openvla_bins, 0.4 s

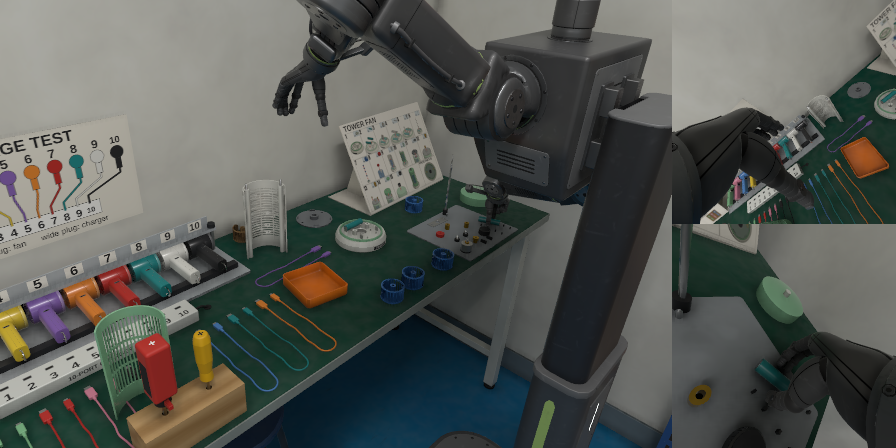R 484 -15 1646, -2 88 48, 42 -43 80, 34, tips 13 16 104, 20 63 105, 6 63 105, -8 34 55, -18 33 50. L -57 -208 998, -2 88 48, 70 35 -62, 81, tips 13 10 103, 18 -89 104, 3 -90 105, -11 -90 102, -24 -88 86. Base. Camera 1582, 2 -88 -48

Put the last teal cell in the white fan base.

128 128 128 128 128 128 65 128 131 128 128 123 128 128 123 128 128 128 128 128 128 128 128 128 128 128 128 128 255 128 128 128 128 128 128 128 128 128 128 128 128 128 128 128 128 128 128
